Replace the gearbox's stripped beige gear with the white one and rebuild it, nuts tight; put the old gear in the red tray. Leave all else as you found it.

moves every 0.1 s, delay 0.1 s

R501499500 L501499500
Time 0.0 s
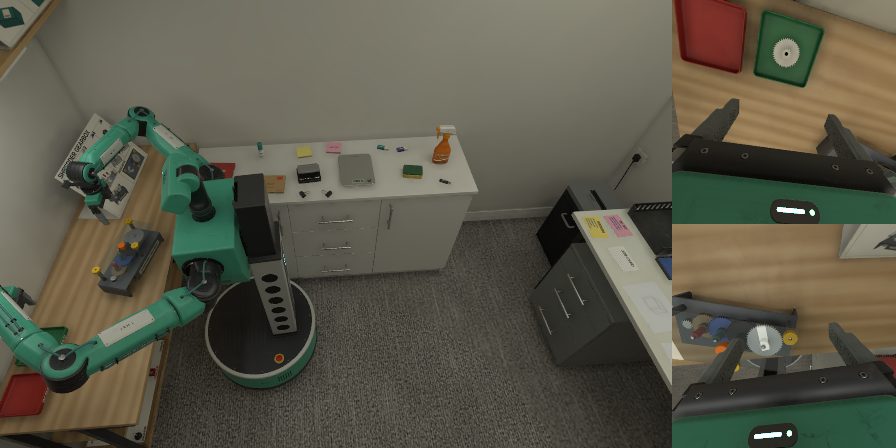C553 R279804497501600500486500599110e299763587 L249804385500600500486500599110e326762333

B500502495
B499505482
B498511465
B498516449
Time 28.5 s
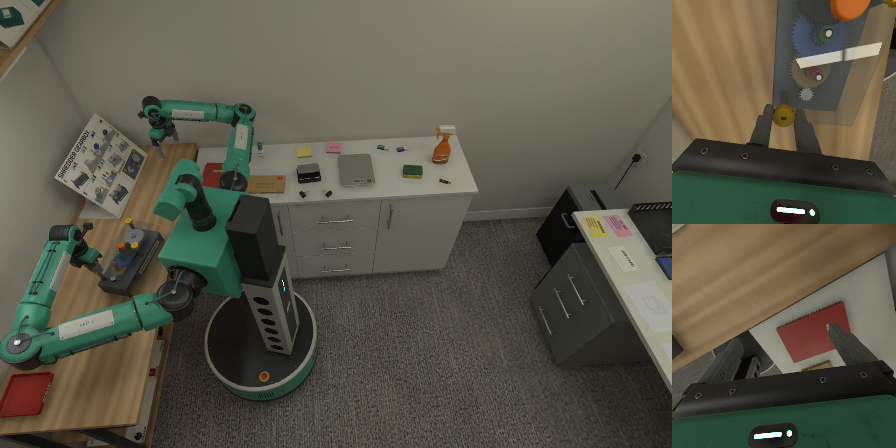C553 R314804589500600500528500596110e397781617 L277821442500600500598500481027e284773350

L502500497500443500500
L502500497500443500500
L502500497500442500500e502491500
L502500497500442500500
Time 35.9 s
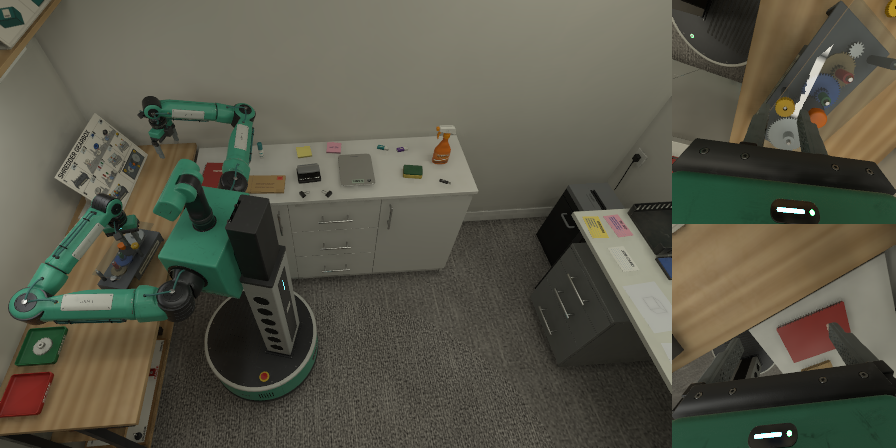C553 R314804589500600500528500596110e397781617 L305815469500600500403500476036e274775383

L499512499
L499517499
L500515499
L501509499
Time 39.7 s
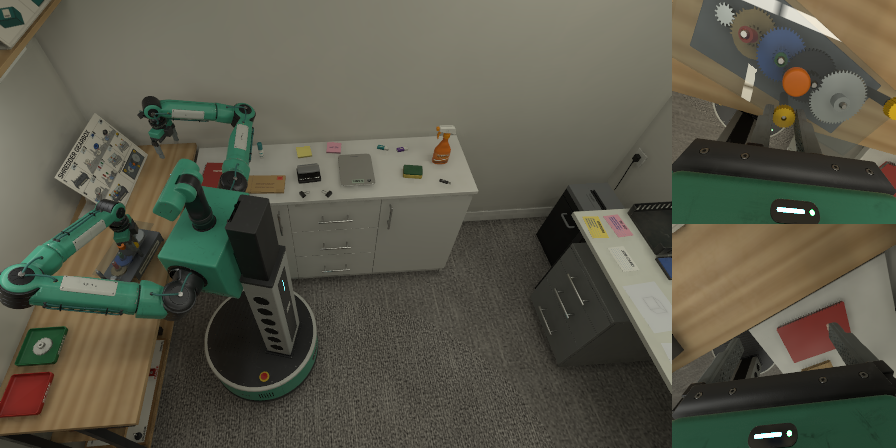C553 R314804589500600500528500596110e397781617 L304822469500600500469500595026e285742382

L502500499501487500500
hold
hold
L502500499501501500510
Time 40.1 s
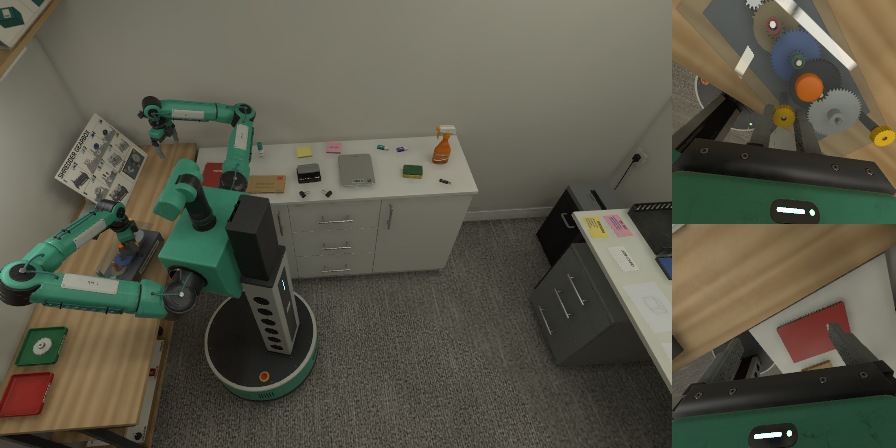C553 R314804589500600500528500596110e397781617 L304822469500600500450500586026e287739382

L502500499501501500508
hold
L501499499
L501499499500504500500
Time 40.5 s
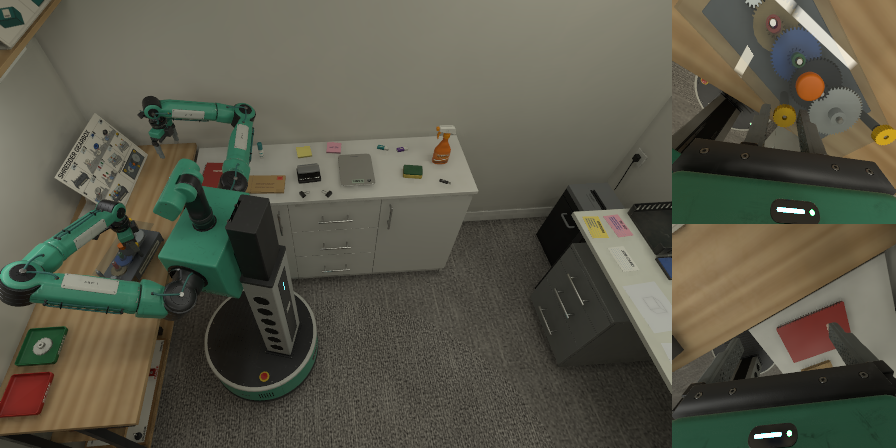C553 R314804589500600500528500596110e397781617 L305822469500600500450500587034e287739382

L501499499500522500500
L501499499500543500500e491516498
L500499499500554500500
L500499499500556500500
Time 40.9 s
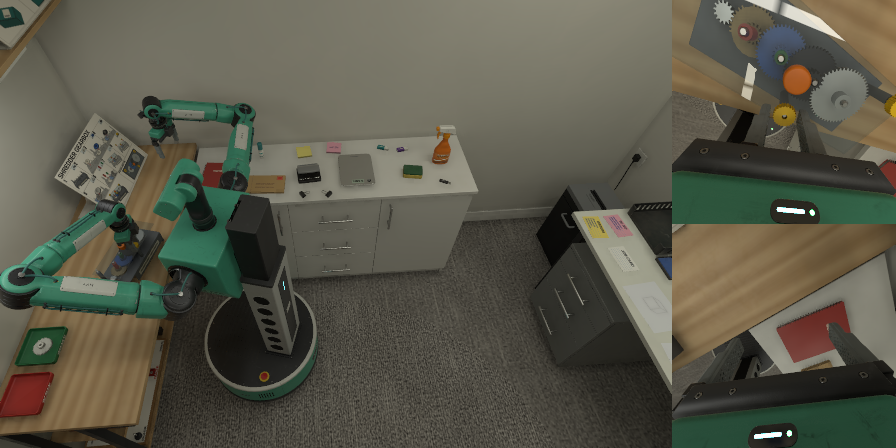C553 R314804589500600500528500596110e397781617 L305822469500600500489500599034e285743382

L501500499499556501500e490520499
L501500499499556501500
L501499499500556500500e493517500
L500499499500556500500
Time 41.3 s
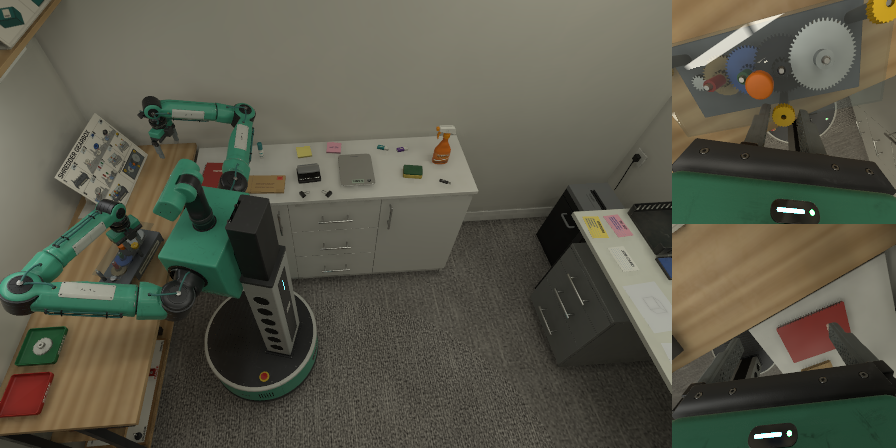C553 R314804589500600500528500596110e397781617 L305822469500600500565500576034e281751381

L501500498500556501500
L501500499500556501500e494517501
L501499499499556500500
L501499499499555500500
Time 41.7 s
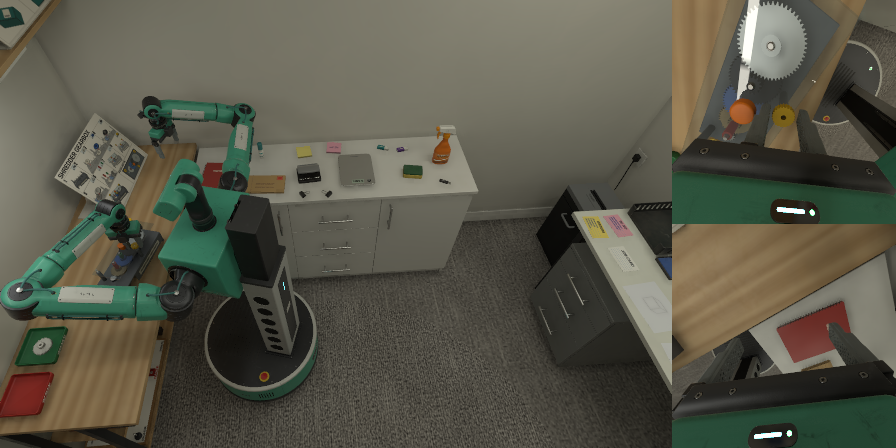C553 R314804589500600500528500596110e397781617 L304822469500600501600500506034e278758380

L501500499500556500500e495515502
L500500499500556501500
L501499499500556501500
L501500499499556500500
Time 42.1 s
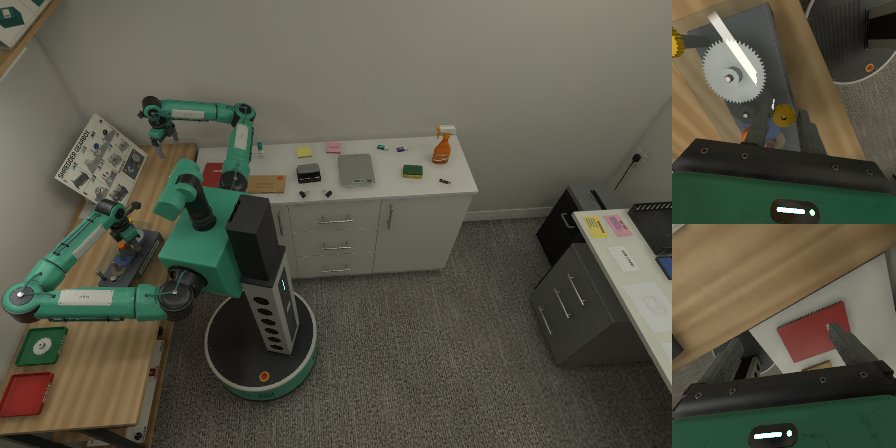C553 R314804589500600500528500596110e397781617 L304822469500600500573500431034e276764381

L501499499499556500500e496513501
L501499499500556500500
L501499498500556501500
L501500498500556501500e498511502
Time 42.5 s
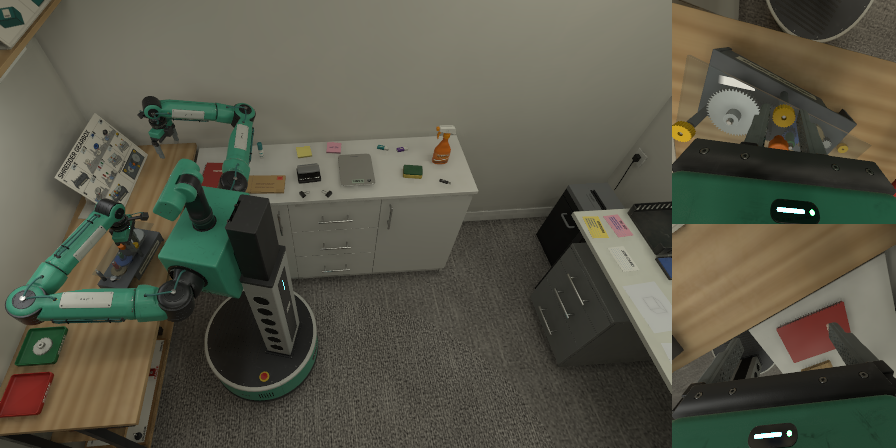C553 R314804589500600500528500596110e397781617 L305822469500600500500500400034e275770382

L501500499500556501500
L501499500500556500500
L501499499500556500500
L500500498499553500500e498511502
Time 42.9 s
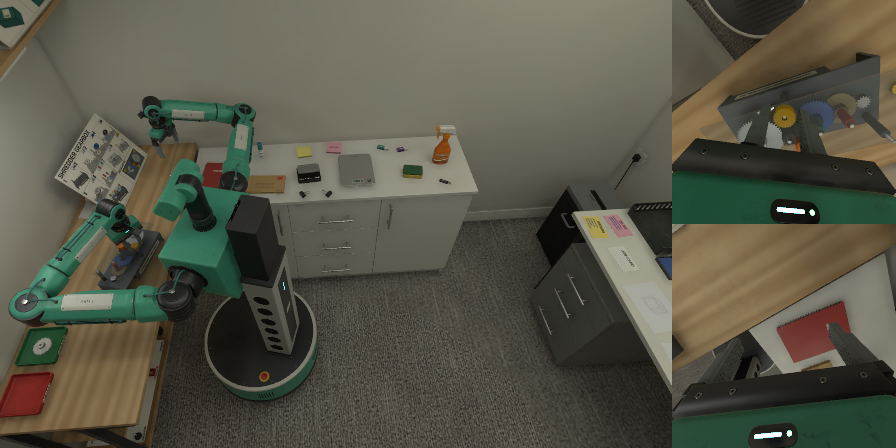C553 R314804589500600500528500596110e397782617 L305822469500600500428500431034e274775382

L500500499500540500500
L501499499500525500466
L501499499500512501500
hold
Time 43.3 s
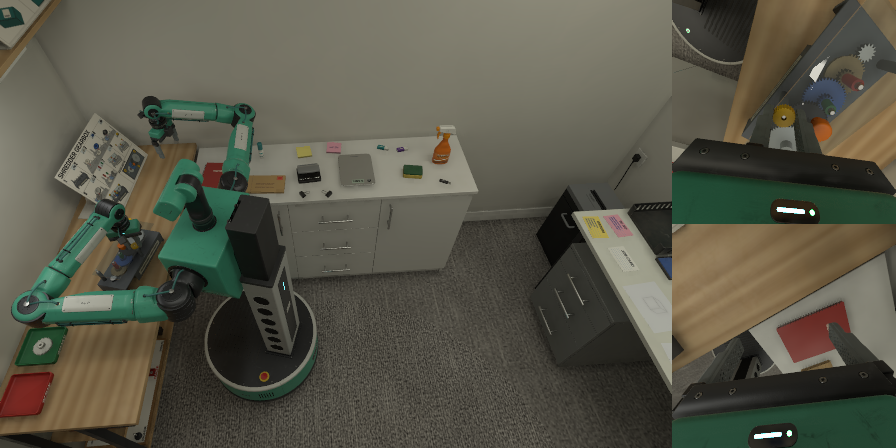C553 R314804589500600500528500596110e397782617 L304822469500600500403500475026e273779383

hold
L501499499500496500500
L501499499501476500500
L501499499501456500500e502489498
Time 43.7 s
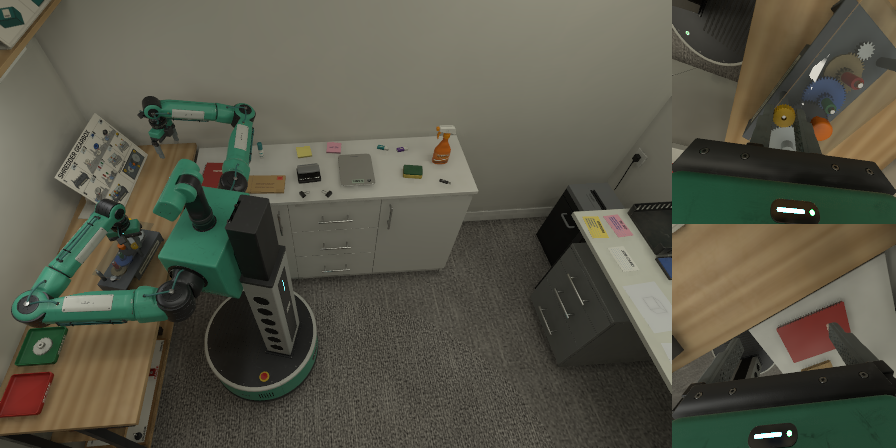C553 R314804589500600500528500596110e397782617 L304822469500600500404500471026e273779383

L501499499500445500500
L501499499500443500500
L501499499501442500500
L501499499501443500500e503486498
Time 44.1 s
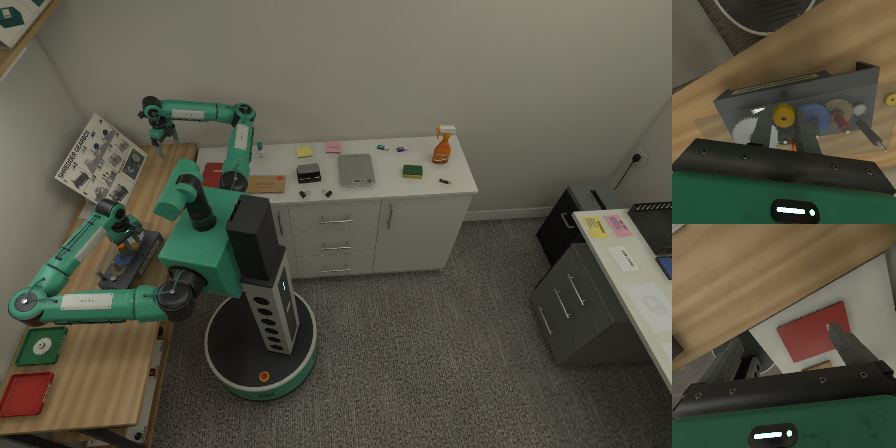C553 R314804589500600500528500596110e397781617 L304822469500600500453500412026e274775382

L501499499501443500500
L501499499501443499500
L501499499501442499500e503488498
L501499499501442500500
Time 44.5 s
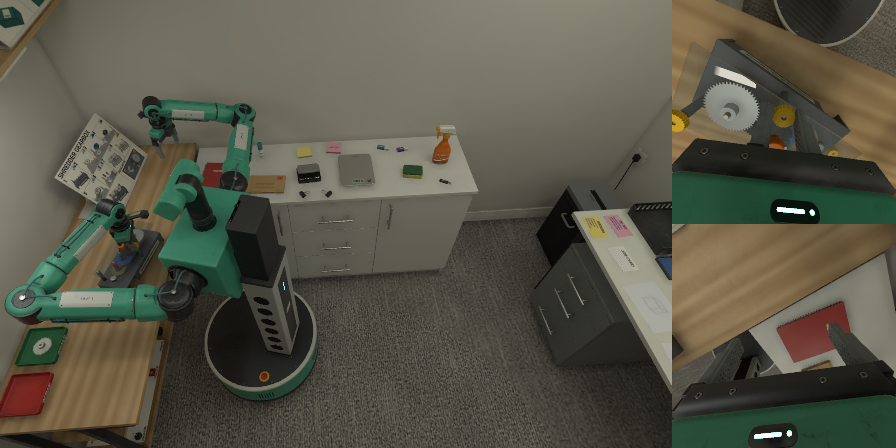C553 R314804589500600500528500596110e397781617 L304822469500600500533500406026e275769382

L501499499501442500500
L501499499501443500500e505485499
L501499499501443500500
L501499499501442500500
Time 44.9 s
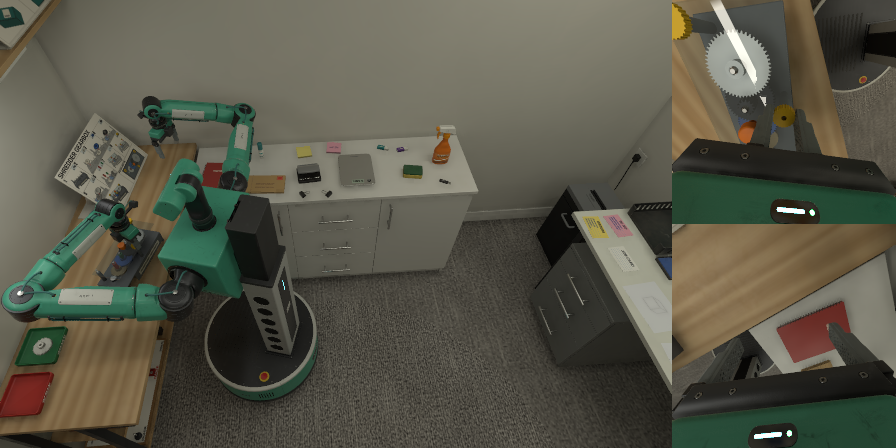C553 R314804589500600500528500596110e397781617 L304822469500600500592500461026e277763381

L501499499501443500500e505485499
L502499499501443500500
L502499499501442500500
L502499499501442500500e507483500
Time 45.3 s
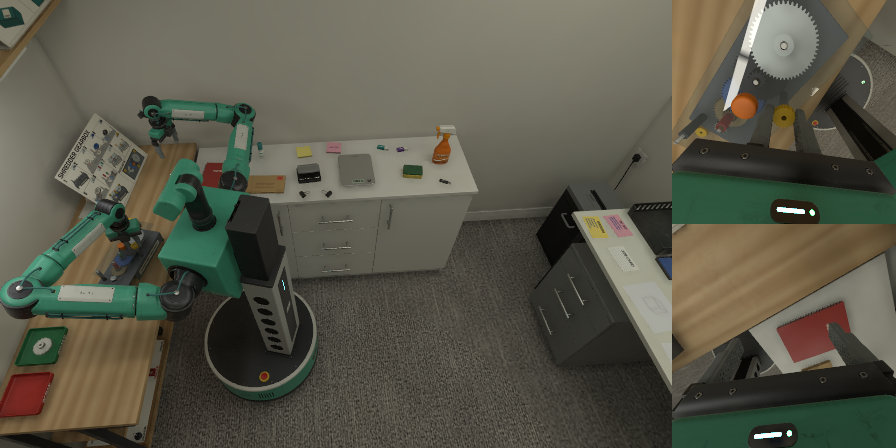C553 R314804589500600500528500596110e397781617 L304822469500600500591500542026e279756381

L502499499500443500500
L502499499500443500500
L502499499501443500500e509481502
L502499499501443500500
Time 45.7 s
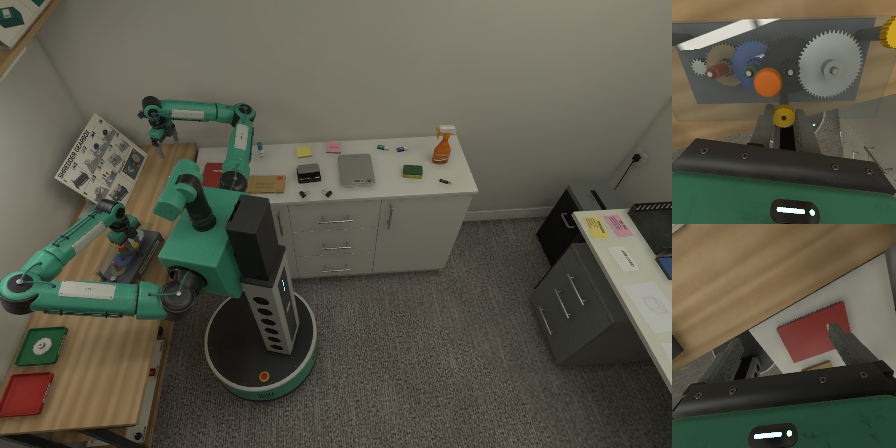C553 R314804589500600500528500596110e397781617 L304822469500600500530500595026e282749381

L502499499501443500500
L502499499501446500500e510482503
L502499499501466500500
L502499499501487500500
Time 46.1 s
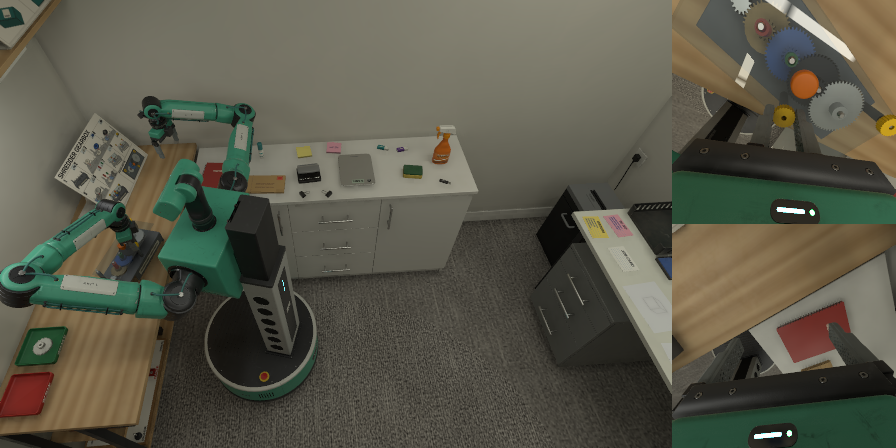C553 R314804589500600500528500596110e397781617 L304822469499600500454500589026e286741382

hold
hold
L502499499501501500510
L502499499501501499508
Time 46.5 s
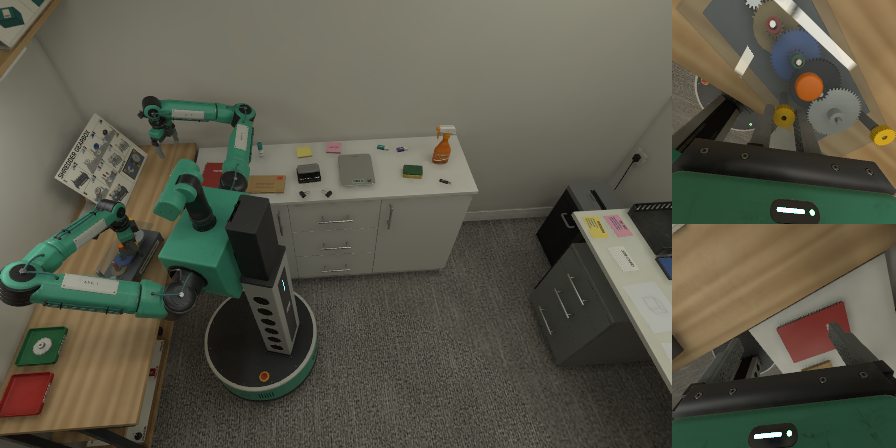C553 R314804589500600500528500596110e397782617 L304822469499600500450500586026e287739382

hold
L500499499500500500500
L500499499500504501500
L501500499500523500500
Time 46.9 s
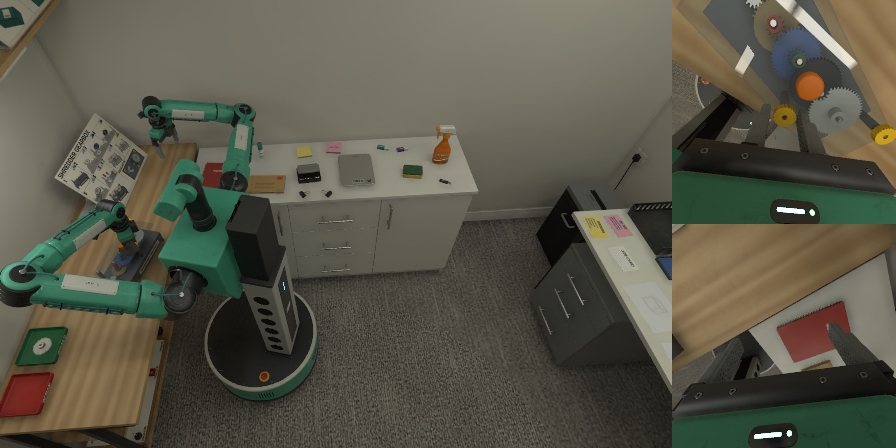C553 R314804589500600500528500596110e397781617 L304822469500600500450500587034e287740382

L501500499500543500500e491516498
L500500499500553500500
L501499499500555500500
L501499499499556500500e490519499
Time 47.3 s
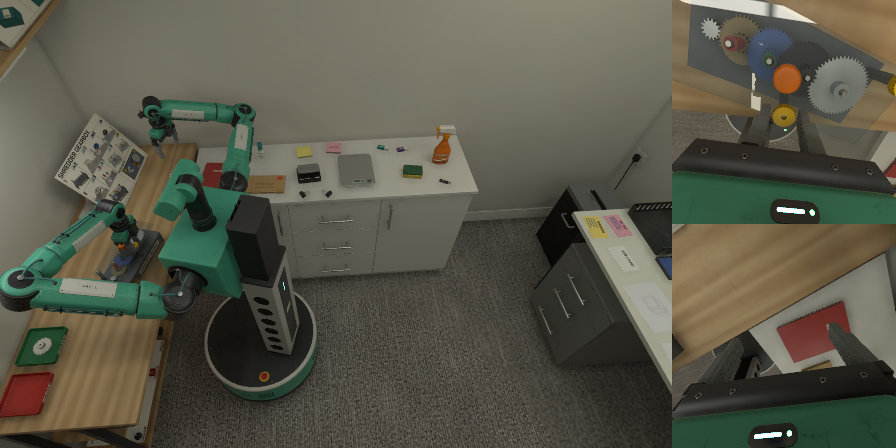C553 R314804589500600500528500596110e397781617 L305822469500600500509500600034e284745381

L501499499500556501500
L501500499500556501500
L501500498499556500500e492518499
L500499498499556500500
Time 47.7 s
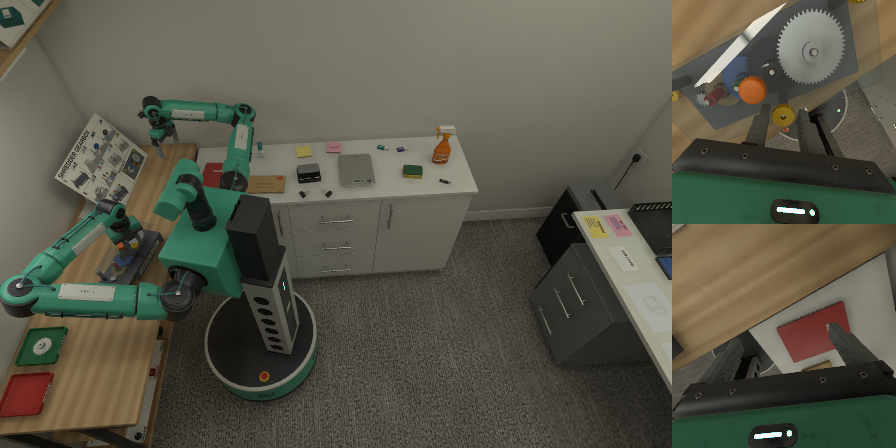C553 R314804589500600500528500596110e397781617 L305822469500600500579500562034e280753380

L500499499500556500500e495514501
L501500500500556501500
L501500499500556501500
L501500499500556500500
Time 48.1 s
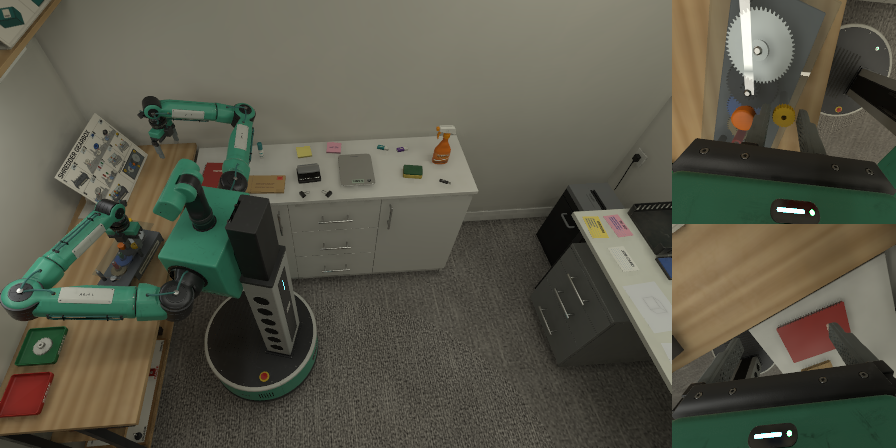C553 R314804589500600500528500596110e397781617 L305822469500600500599500486034e278759381

L500499498499556500500e495515501
L501499499499556501500
L502499499500556501500
L501500499500556500500e497513501
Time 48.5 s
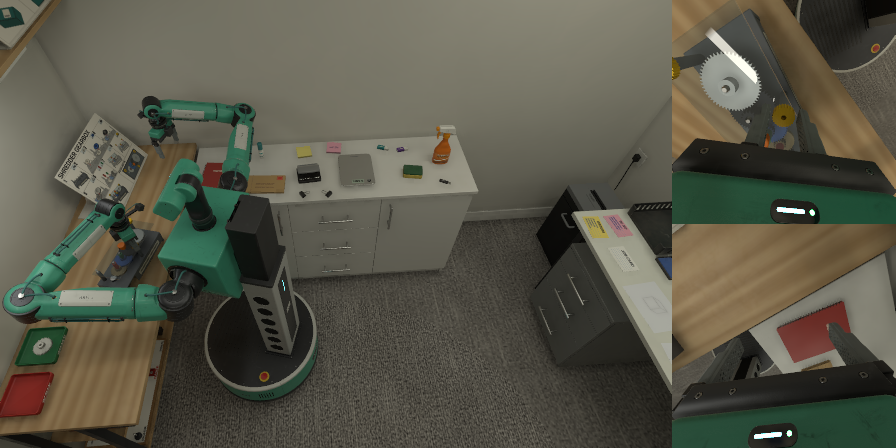C553 R314804589500600500528500596110e397781617 L305822469500600500558500418034e276766381

L500500499500556500500
L501499499500556501500
L501499499500556501500
L501499499499556501500e497511502
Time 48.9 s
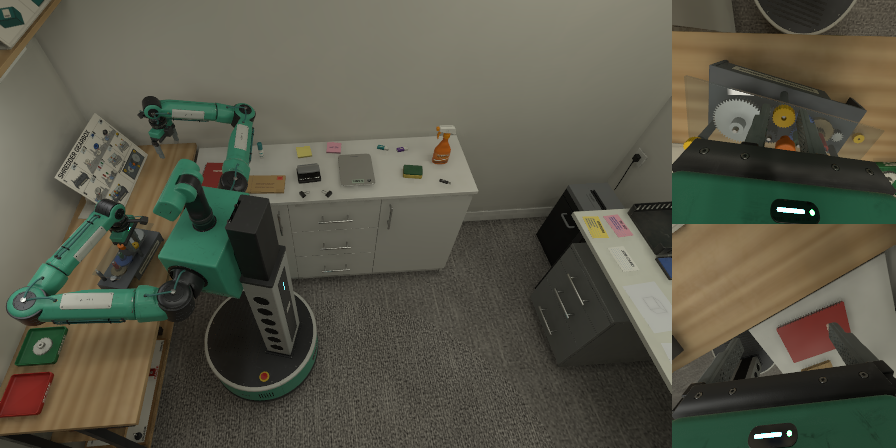C553 R314804589500600500528500596110e397781617 L305822469500600500481500402034e274772382

L501500499499556500500
L501500499500556500500
L501500499500553500500e498512501
L500499498500541500500
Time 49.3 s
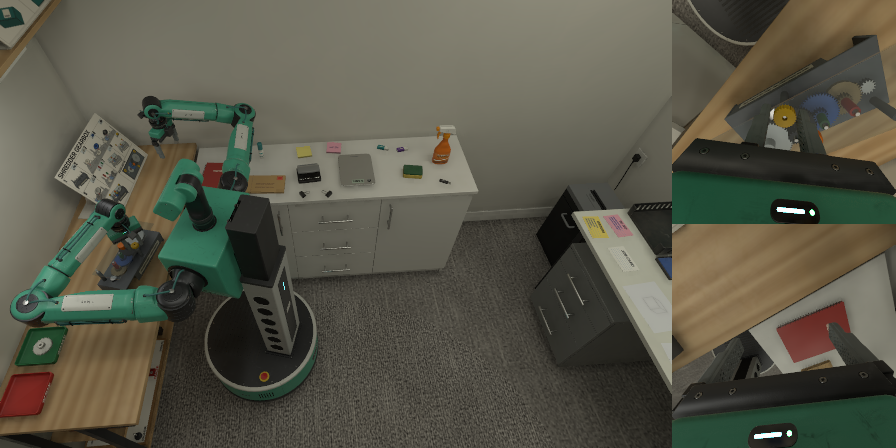C553 R314804589500600500528500596110e397781617 L305822469500600500416500446034e273777383

L501499499500525500466
L501499499500512500500
hold
hold
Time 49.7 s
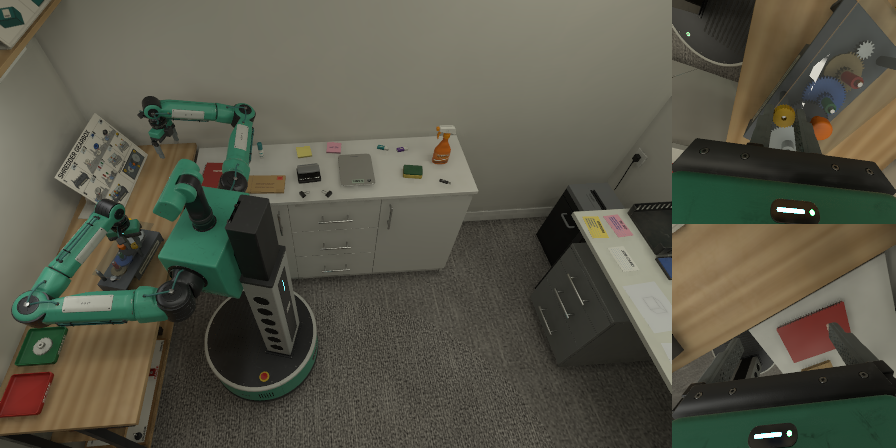C553 R314804589500600500528500596110e397781617 L304822469500600500403500477026e273779383

L501499499500495500500
L501499499500476500500
L501499499500456500500e501491498
L501499499501445500500
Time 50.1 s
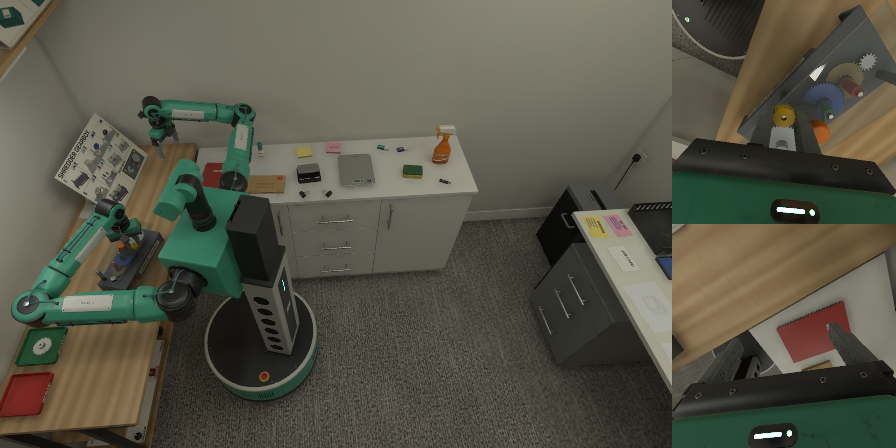C553 R314804589500600500528500596110e397781617 L304822469500600500410500456026e273779383

L501499499501443500500
L501499499501443500500e503486498
L501499499501442500500
L501499499501442500500
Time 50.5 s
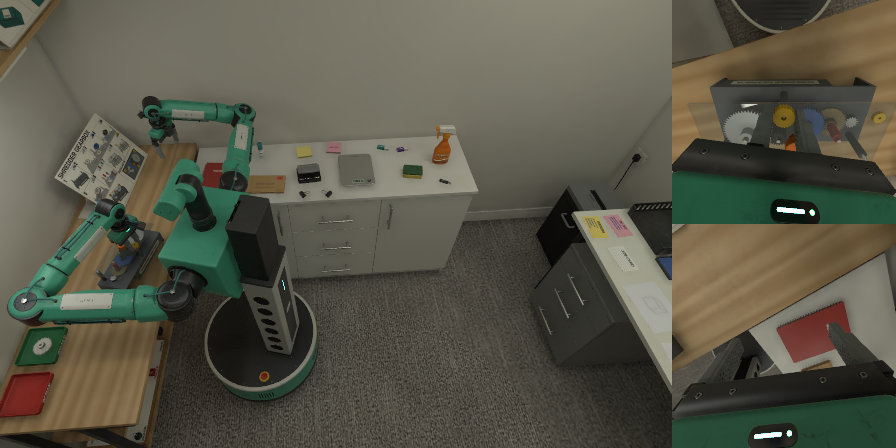C553 R314804589500600500528500596110e397781617 L304822469500600500472500404026e274774382

L501499499501443500500e503488498
L501499499501443500500
L501499499501443500500
L501499499501443500500e504485498
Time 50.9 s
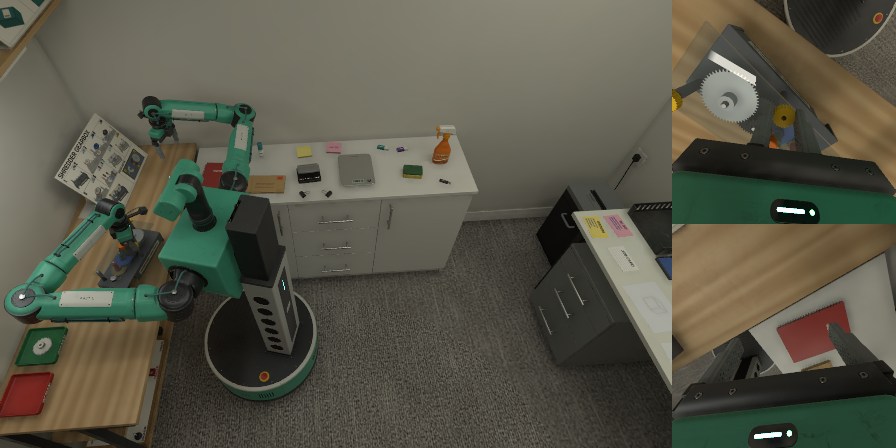C553 R314804589500600500528500596110e397782617 L304822469500600500552500415026e275768382

L501499499501443500500
L501499498501442500500
L501499498501442501500e505485498
L501499498501443501500
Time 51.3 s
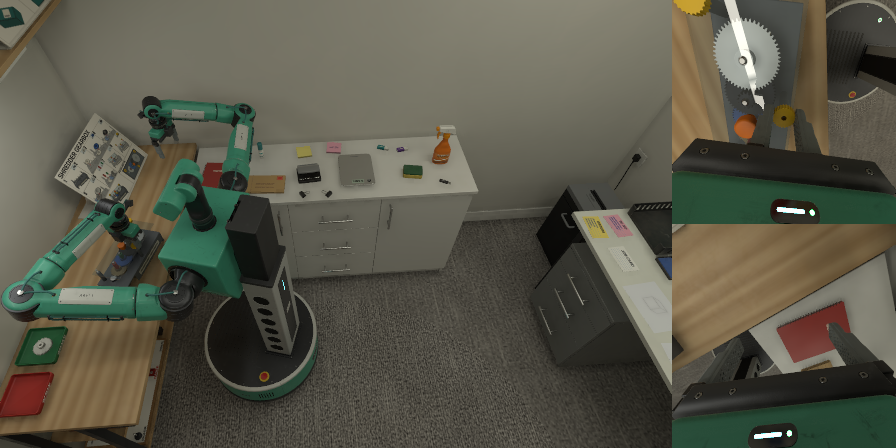C553 R314804589500600500528500596110e397781617 L304822469500600500598500481026e277762381

L501499498501442500500e506484499
L502499498501442500500
L502499498500443500500e507482501
L502499498500443500500
